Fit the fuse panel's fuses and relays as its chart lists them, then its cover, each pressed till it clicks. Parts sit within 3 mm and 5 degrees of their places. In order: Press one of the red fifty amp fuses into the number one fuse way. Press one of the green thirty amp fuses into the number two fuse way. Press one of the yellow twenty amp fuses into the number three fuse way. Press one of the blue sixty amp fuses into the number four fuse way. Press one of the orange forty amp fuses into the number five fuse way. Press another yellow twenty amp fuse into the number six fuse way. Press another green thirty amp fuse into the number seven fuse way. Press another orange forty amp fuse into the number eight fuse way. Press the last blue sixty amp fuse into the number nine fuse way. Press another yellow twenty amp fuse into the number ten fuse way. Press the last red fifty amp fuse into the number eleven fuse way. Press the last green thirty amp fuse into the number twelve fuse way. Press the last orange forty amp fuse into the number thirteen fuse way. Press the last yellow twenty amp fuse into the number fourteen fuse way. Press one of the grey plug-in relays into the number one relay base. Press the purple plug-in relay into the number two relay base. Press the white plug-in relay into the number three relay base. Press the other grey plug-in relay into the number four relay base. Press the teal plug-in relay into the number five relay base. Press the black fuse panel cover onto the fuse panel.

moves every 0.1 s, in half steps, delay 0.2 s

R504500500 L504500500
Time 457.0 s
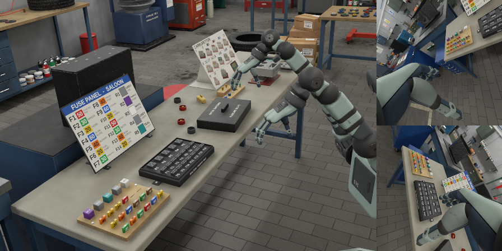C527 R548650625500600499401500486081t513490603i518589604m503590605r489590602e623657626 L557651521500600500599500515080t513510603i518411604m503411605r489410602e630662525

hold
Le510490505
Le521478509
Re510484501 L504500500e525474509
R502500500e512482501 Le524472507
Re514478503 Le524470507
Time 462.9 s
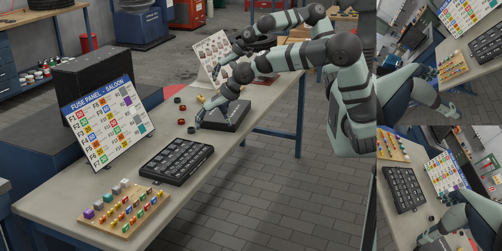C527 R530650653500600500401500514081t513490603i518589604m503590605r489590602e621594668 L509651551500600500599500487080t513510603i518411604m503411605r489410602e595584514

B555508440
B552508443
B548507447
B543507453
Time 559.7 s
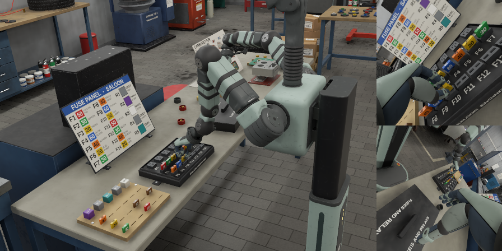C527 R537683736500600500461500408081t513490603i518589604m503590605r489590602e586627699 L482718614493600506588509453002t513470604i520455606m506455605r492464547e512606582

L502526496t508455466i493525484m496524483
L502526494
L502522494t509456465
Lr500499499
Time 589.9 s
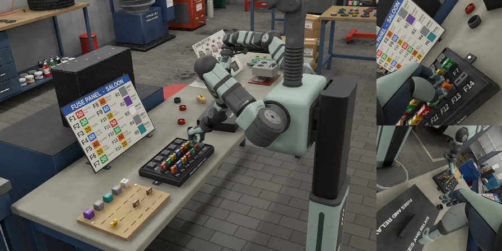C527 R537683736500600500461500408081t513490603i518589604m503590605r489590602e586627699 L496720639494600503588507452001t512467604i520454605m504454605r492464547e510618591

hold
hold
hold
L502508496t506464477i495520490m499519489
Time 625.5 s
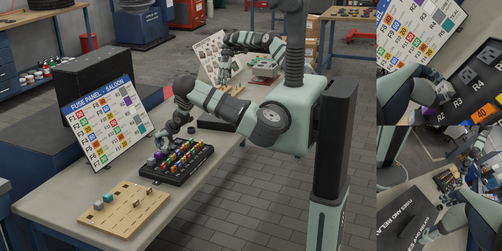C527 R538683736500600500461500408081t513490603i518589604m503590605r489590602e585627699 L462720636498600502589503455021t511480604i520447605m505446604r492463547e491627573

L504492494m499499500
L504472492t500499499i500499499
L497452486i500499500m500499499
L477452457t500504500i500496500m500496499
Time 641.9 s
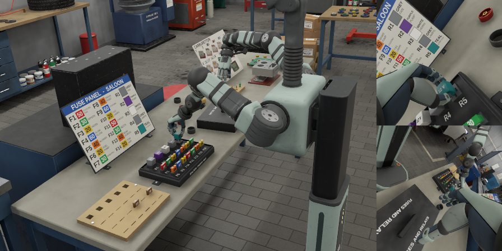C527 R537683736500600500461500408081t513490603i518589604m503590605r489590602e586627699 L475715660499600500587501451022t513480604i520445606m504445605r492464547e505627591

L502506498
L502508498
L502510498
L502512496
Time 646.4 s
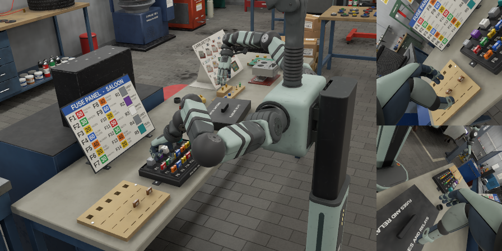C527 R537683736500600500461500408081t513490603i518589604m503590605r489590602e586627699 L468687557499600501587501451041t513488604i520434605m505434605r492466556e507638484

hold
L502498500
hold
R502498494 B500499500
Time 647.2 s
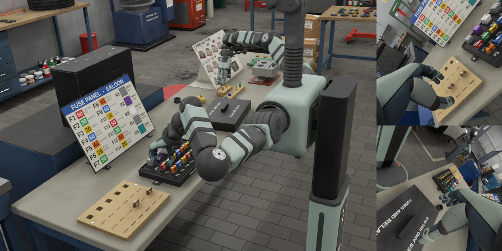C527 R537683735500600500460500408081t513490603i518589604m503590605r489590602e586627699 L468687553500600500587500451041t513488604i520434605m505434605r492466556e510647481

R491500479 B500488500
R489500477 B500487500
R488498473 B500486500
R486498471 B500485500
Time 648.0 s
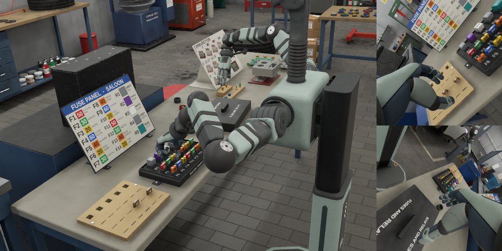C527 R537683735500600500461500408081t513490603i518589604m503590605r489590602e593621706 L474687563500600500587500451041t513488604i520434605m505434605r492466556e515647490

R491498483 B500490500
R495500486 B500493500
R497498490 B500496500
hold
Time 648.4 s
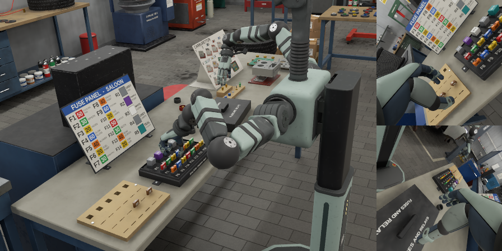C527 R537683736500600500460500408081t513490603i518589604m503590605r489590602e596619709 L476686567500600500587500451041t513488604i520434605m505434605r492466556e518647495

hold
hold
R502500498
hold
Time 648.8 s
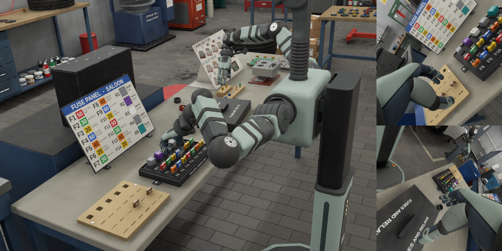C527 R537683735500600500461500408081t513490603i518589604m503590605r489590602e596618710 L477687567500600500587500451041t513488604i520434605m505434605r492466556e518647496

hold
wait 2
Rm500499500
Ri498500500m500487500r500493501
Ri497500500m500460488r500468497
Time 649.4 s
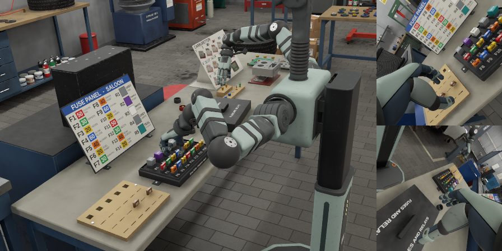C527 R537683735500600500461500408081t513490603i518589604m503590605r489590602e596619710 L477687567500600500587500451041t513488604i520434605m505434605r492466556e518647496

Ri496500500m501453471r501447475
Ri497500500m502464460r502454458
Rm502484469r502477461
Ri499500500r501495479
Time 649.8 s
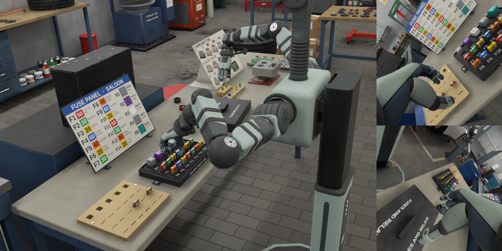C527 R537683735500600500461500408065t513490603i514589604m504545586r491545590e596619710 L477687567500600500587500451041t513488604i520434605m505434605r492466556e518647496

Rm500499495r501499493
Rr500500495
R500508500
R498524500
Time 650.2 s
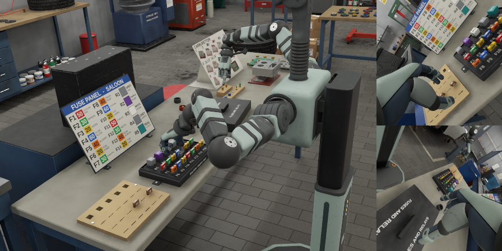C527 R537683735500600500461500408061t513489603i513589604m505536563r492533559e596619710 L477687567500600500587500451041t513488604i520434605m505434605r492466556e518647496

R494546502500498500500
R492568506500496500500
R490580507
R490584505
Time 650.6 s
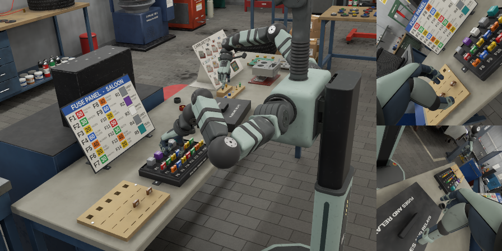C527 R536691736500600500461500408061t513489603i513589604m505537563r492534556e594621711 L477686567500600500587500451041t513488604i520434605m505434605r492466556e518647496

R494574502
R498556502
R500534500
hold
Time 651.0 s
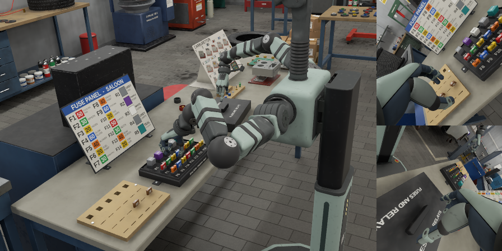C527 R534706737501600500462500407061t513489603i513589604m505537563r492534556e589632714 L477687567500600500587500451041t513488604i520434605m505434605r492466556e518647496

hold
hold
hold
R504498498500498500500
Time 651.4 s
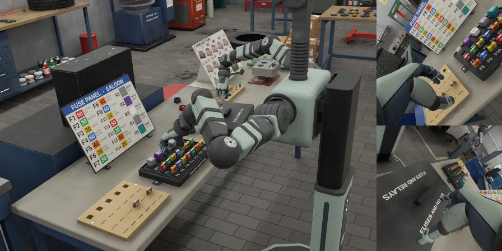C527 R534711737500600500462500407061t513489603i513589604m505537563r492534556e589635714 L477686567500600500587500451041t513488604i520434605m505434605r492466556e518647496

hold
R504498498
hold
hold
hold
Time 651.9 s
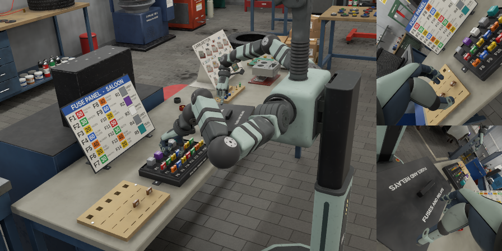C527 R534711737500600500463500407061t513489603i513589604m505537563r492534556e589635714 L477687567500600500587500451041t513488604i520434605m505434605r492466556e518647496

R505498478
R511500453
R516500427500498502500
R519500413500496500500
R517498421500496500500
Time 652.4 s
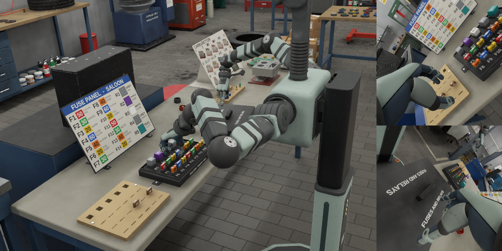C527 R535711733500600500463500407061t513489603i513589604m505537563r492534556e591631714 L477687567500600500587500451041t513488604i520434605m505434605r492466556e518647496

R515500441
R508500469500498500500
R503500490
hold
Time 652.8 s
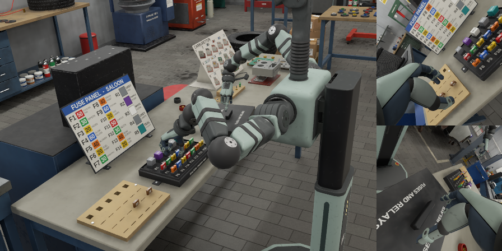C527 R538711716500600500465500406061t513489603i513589604m505537563r492534556e596622712 L477687567500600500587500451041t513488604i520434605m505434605r492466556e518647496

hold
R504516500
R504532500500502500500e497526510
R502538500
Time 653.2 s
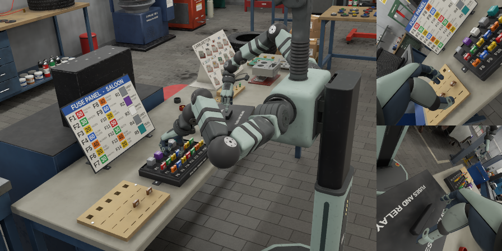C527 R538711715500600500466500406061t513489603i513589604m505537563r492534556e595621711 L477687567500600500587500451041t513488604i520434605m505434605r492466556e518647496

R502534500
R502520500
R502506500
hold
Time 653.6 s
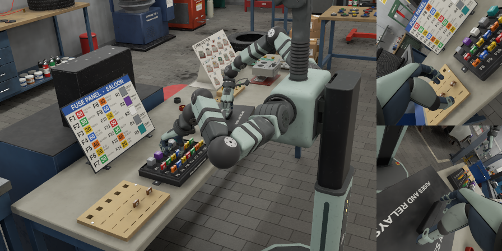C527 R538719715500600500465500406061t513489603i513589604m505537563r492534556e594626713 L477687567500600500587500451041t513488604i520434605m505434605r492466556e518647496

hold
R502500498t500502501i500498501
Rt500505501i500496501
Ri500496501
Rt500503501
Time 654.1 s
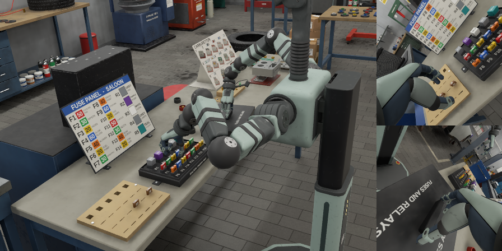C527 R538720715500600500465500406061t513490603i513589604m505537563r492534556e594627713 L477686567500600500587500451041t513488604i520434605m505434605r492466556e518647496

Rt500513503i500487503m500500498r500500499
R502496500t500525504i500474503m500500497r500500497
R502476500t501535502i502464501
R502452500m500500497
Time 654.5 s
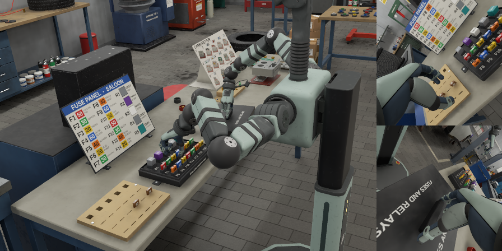C527 R538720715500600500465500406056t513492604i513585605m505537562r492534555e594627713 L477687567500600500587500451041t513488604i520434605m505434605r492466556e518647496

R500420496t501535501i502465499r500500498
R497398490i501466499m500500497r500500498
R482404467r500500498
R463426444500502500500
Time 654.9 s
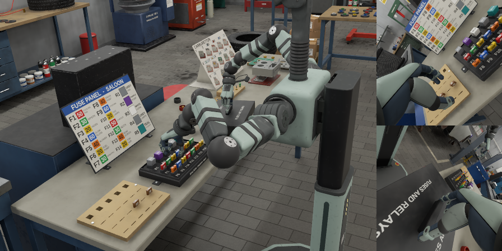C527 R538710715500600500465500406053t513494605i514582606m505537559r492534553e597621712 L477687567500600500587500451041t513488604i520434605m505434605r492466556e518647496

R447460425500504500500t501534501m501500497r500500498
R439486413500506500500
R436498408498506500500
R436498408498506500500m500501498r500501498
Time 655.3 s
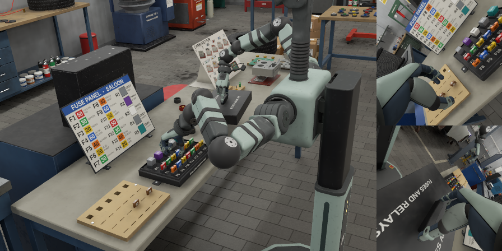C527 R530695705500600501464500407053t513494605i514582606m505537556r492534550e597613707 L477686567500600500587500451041t513488604i520434605m505434605r492466556e518647496

R438498407500504500500e449510483
R438498407500504502500
R439496409500506502500
R439496409r500501499
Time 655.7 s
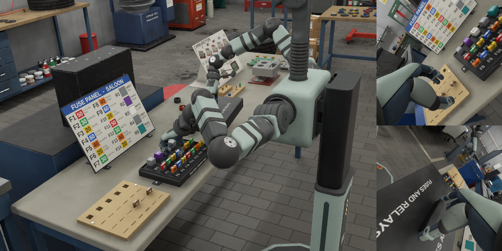C527 R516695685501600500460500408053t513494605i514582606m506537553r492534548e587614704 L477687567500600500587500451041t513488604i520434605m505434605r492466556e518647496

R438498407500504500500
R439498409500506500500
R439496409
R439496409500504502500
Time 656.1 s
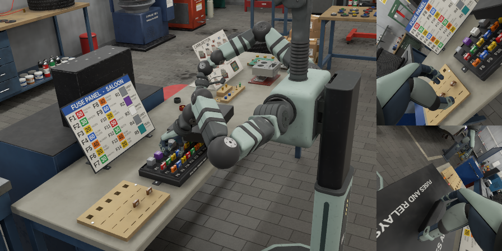C527 R501695665501600500457500410053t513494605i513582606m506538553r492535547e574615696 L477687567500600500587500451041t513488604i520434605m505434605r492466556e518647496

R439498411500506502500
R439498411
R441502413500504502500
R447512421500504502500
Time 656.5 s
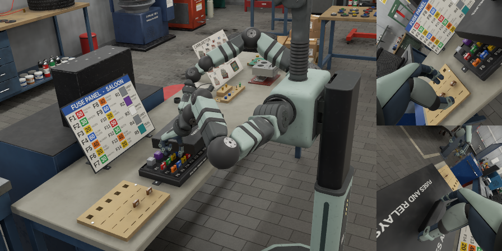C527 R487695645501600500453501412053t513494605i513582606m506538553r492536547e561619684 L476687567500600500587500451041t513488604i520434605m505434605r492466556e518647496

R467534450
R489554481
R500554498
R502538502
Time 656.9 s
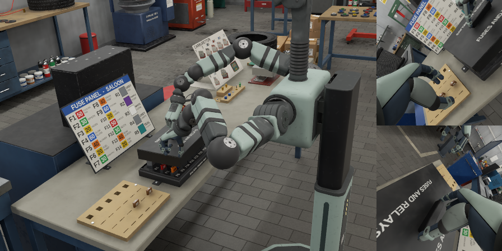C527 R475699629501600500451501413053t513495605i513582606m506538553r492536547e551626671 L476687567500600500587500451041t513488604i520434605m505434605r492466556e518647496

R504518502
R504504500500502500500
hold
hold
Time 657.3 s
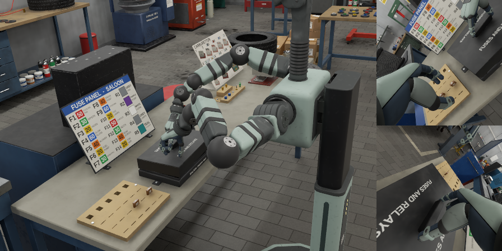C527 R475708628500600500451500413053t513495605i513582606m506538553r492536547e549631670 L477687567500600500587500451041t513488604i520434605m505434605r492466556e518647496

R504496502t503534501r500501500
hold
R504496504
hold
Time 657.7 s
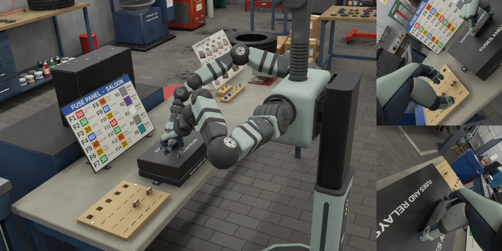C527 R475708628500600500451500413053t513495605i513582606m506538553r492536547e549631670 L476687567500600500587500451041t513488604i520434605m505434605r492466556e518647496

hold
R504496502t500534501
hold
hold
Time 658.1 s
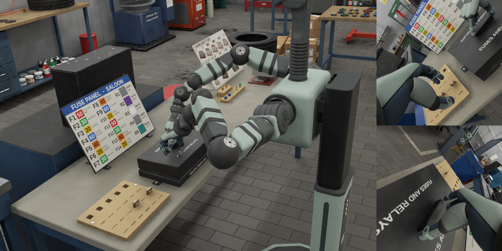C527 R475708629500600500451500413053t514494605i513582606m506538553r492536547e549631670 L476687567500600500587500451041t513488604i520434605m505434605r492466556e518647496

R504498500500498504500
R504498500502498506500
R504502502e498508504
R502506502
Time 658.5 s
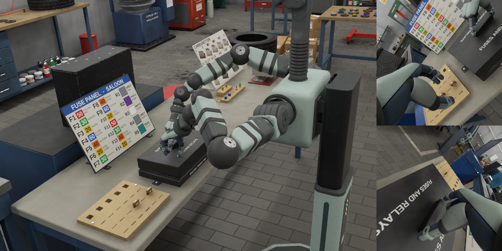C527 R475708629499600500451500413053t514494605i513582606m506538553r492536547e549631671 L476687567500600500587500451041t513488604i520434605m505434605r492466556e518647496

R502510502
R502510500
R504512500
R504510500
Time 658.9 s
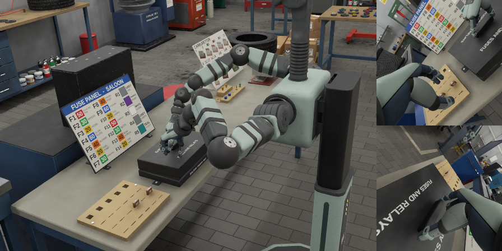C527 R475710629498600501451500413053t514494605i513582606m506538553r492536547e549632672 L476687567500600500587500451041t513488604i520434605m505434605r492466556e518647496

R504506500
hold
Rt499534501
hold
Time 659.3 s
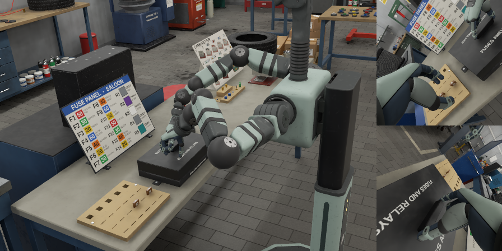C527 R475711629497600501451500413053t514494605i513582606m506538553r492536547e548633671 L477686567500600500587501451041t513488604i520434605m505434605r492466556e518647496

R504506502t499538500i502464498
R504516502t499541500i502462498
R504526502i502461498
R504534502
R504542502500500498500
R504544502t501542500i503461497
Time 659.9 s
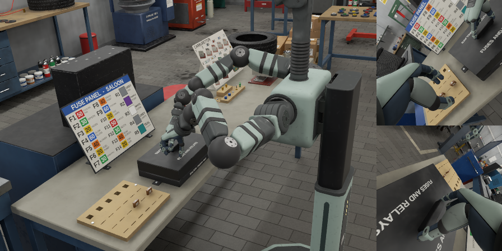C527 R475712629497600501451499413054t514494605i513582606m506538553r492536547e548634671 L477686567499600500587501451041t513488604i520434605m505434605r492466556e518647496

R502544504
R504544504
R504544504
hold
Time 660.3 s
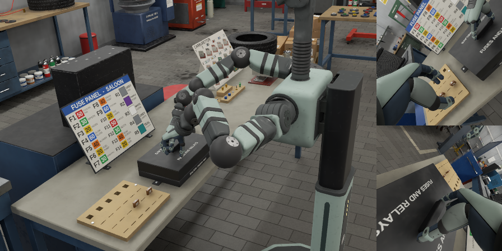C527 R475712628496600501451499413054t514493604i513581606m506538553r492536547e548635671 L478686567499600500587501451041t513488604i520434605m505434605r492466556e518647496

hold
R504528504
R504512504
R504502502
R504494502
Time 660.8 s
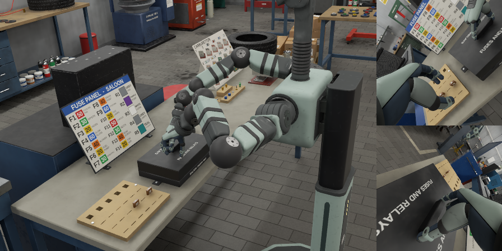C527 R475712628496600501451498413054t514493604i513581606m506538553r492536547e548635671 L477686567499600500587501451041t513488604i520434605m505434605r492466556e518647496

R506492502
R504490502
R504490502
R504490502
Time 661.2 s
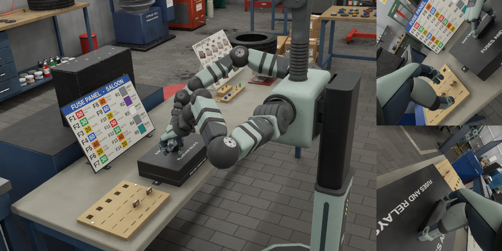C527 R475712628498600501451500413054t514494605i513581606m506538553r492536547e548633671 L476687567500600500587500451041t513488604i520434605m505434605r492466556e518647496

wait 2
R504496502t499520503i500480502
R504498502t500499500i500499500
Ri500501500
hold
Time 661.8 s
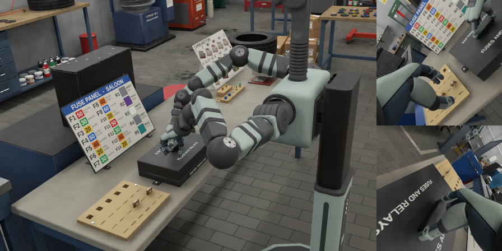C527 R475712629498600501451500413055t514493604i513583606m506538553r492536547e548633672 L476686567500600500587500451041t513488604i520434605m505434605r492466556e518647496

R504496500t500501500
Rt500499500i500499501
Rt500498499i500502500
Rt500497499
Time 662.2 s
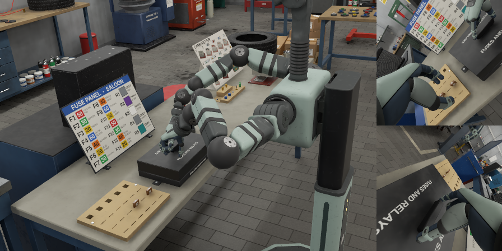C527 R475711629498600501451500413057t515492604i514585605m506538553r492536547e548633671 L477687567500600500587500451041t513488604i520434605m505434605r492466556e518647496

R504500502t500498500
hold
Rt499500500i500502499m500499503r500499503
hold
Rm500499504r500499503
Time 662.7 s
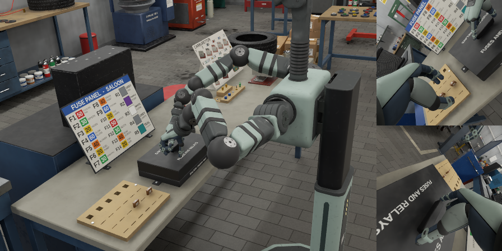C527 R475711629498600501451500413061t514489603i513587605m506538553r492536547e548633671 L477687567500600500587500451041t513488604i520434605m505434605r492466556e518647496

Rm500500504r500499504
Rt499500500m500500505r500499504
Ri499500500r500499504
Rm500500503r500499503
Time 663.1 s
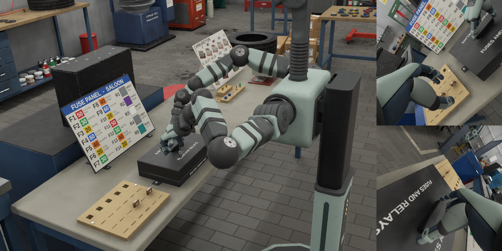C527 R475711629498600501451500413061t514489603i514589604m506536557r492535551e548633671 L477687567500600500587500451041t513488604i520434605m505434605r492466556e518647496

hold
R502496500
R502474500
R506448500
